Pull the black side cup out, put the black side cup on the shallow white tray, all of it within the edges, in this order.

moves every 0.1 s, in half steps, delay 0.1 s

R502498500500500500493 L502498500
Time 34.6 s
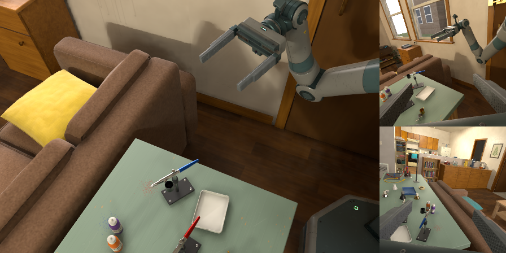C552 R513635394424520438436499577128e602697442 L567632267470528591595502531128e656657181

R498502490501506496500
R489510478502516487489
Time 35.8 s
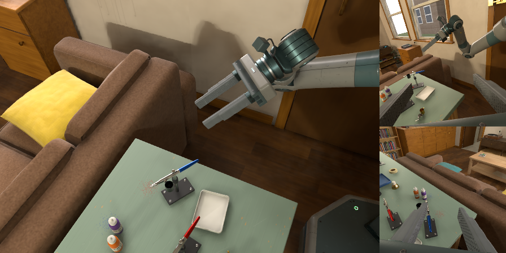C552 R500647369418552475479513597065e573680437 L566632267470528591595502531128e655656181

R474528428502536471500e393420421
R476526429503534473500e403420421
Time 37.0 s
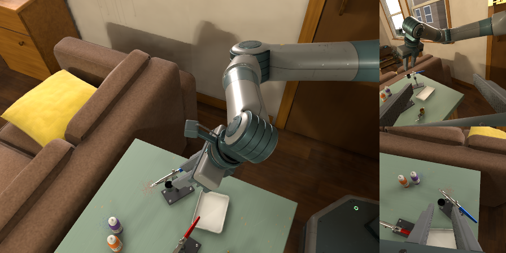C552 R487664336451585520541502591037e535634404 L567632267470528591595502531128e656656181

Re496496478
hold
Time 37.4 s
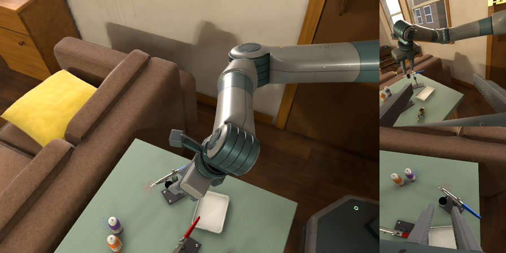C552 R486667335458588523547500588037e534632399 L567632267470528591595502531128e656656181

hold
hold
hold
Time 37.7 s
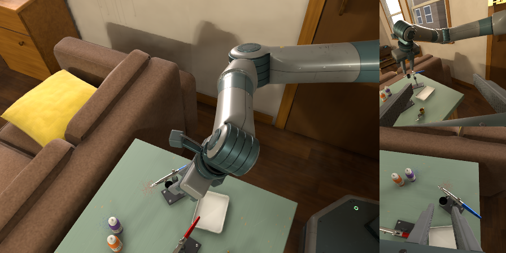C552 R486667335458588523547500588037e534633399 L567632267470528591595502531128e656656181

hold
R504496501
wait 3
R489522508e500490512
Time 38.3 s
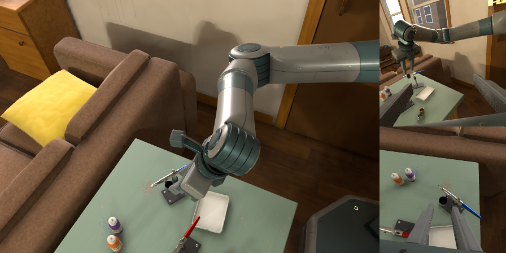C552 R486667335458588523547500588037e534633399 L567632267470528591595502531128e656656181

R478546514e503484524
R472564522e503484526
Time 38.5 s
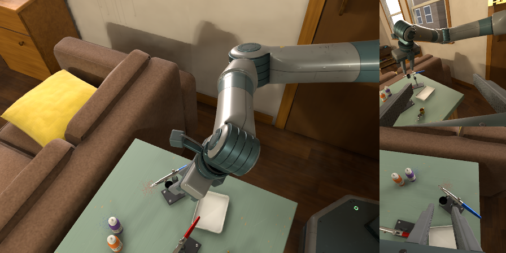C552 R486668335458588523547500588037e534632399 L567632267470528591595502531128e656656181

R471562520e504494522
R477552517
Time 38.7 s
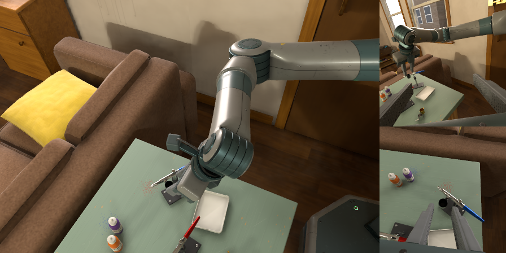C552 R483673337458588523547499588037e534631401 L567632267470528591595502531128e656656181

R484536511
R491520508
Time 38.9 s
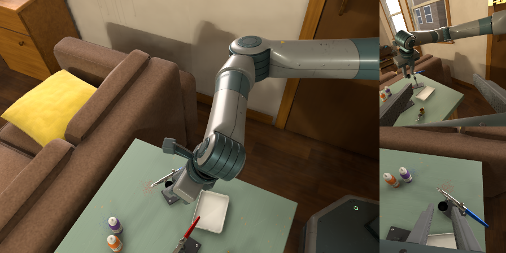C552 R481678338458588523547499588037e535630403 L567632267470528591595502531128e656656181

hold
R500502502
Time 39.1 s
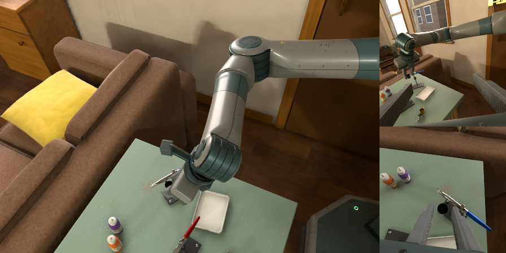C552 R480680339458588523547499588037e535631403 L567632267470528591595502531128e656656181

R502500500498500500463
hold
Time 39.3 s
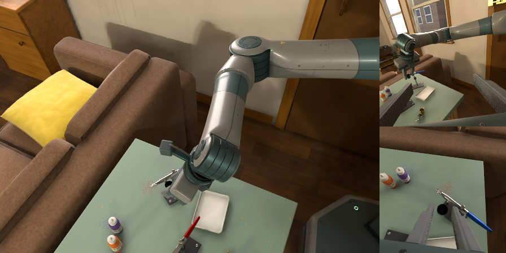C552 R479680339458588523547500588037e535631404 L567632267470528591595502531128e656656181

hold
hold
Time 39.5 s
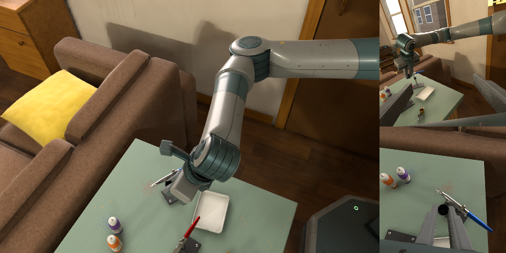C552 R479681339458588523547500588021e535632404 L567632267470528591595502531128e656656181

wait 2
R506498497
R509498492
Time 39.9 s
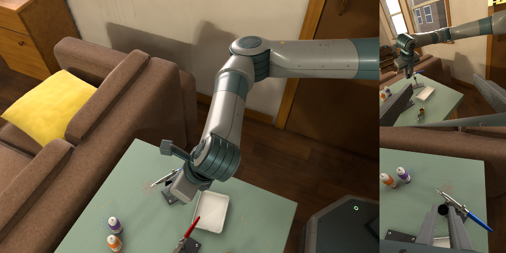C552 R479681339458588523547500588021e535632404 L567632267470528591595502531128e656656181

R513498483
R518498476
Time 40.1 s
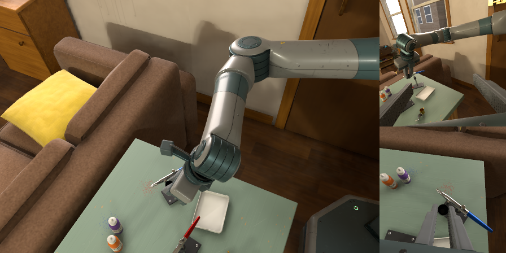C552 R479681339457587523548500588021e535632404 L566632267470528591595502531128e656656181

R522496469
R522496469e493490475 L504498499
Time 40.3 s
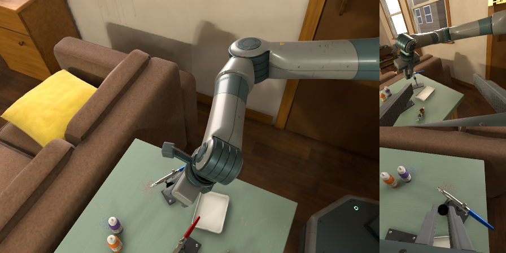C552 R481681337457588523547500588021e535632403 L566632267470528591595502531128e656656181

R515496481500500500500
R508498490
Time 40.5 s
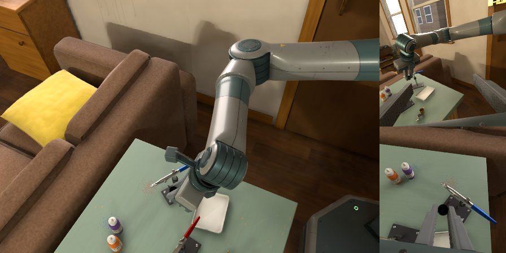C552 R482680334458588523547500588021e534632401 L567632267470528591595502531128e656656181

L502498502
L502498502
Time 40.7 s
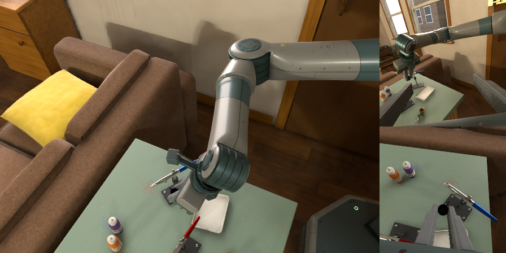C552 R483681334458588523547500588021e534631400 L567632267470528591595502531128e656656181

hold
R502496500
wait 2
